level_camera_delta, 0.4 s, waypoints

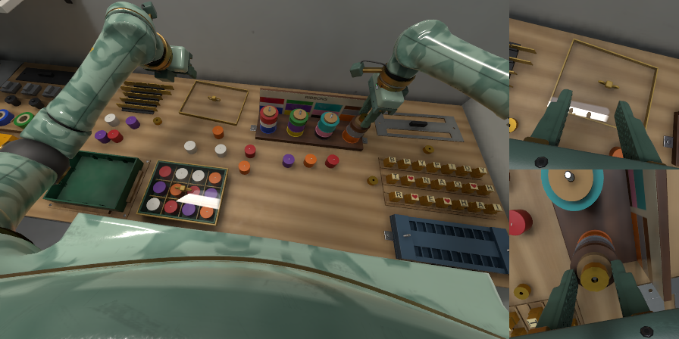R 318 457 387, -1 100 -1, 13 1 99, 37. L -199 388 486, 9 82 57, 99 -1 -14, 47. Base. Camera 569, 0 90 43, 100 0 0

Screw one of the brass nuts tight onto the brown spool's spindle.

R500500501500450500500 B500500500
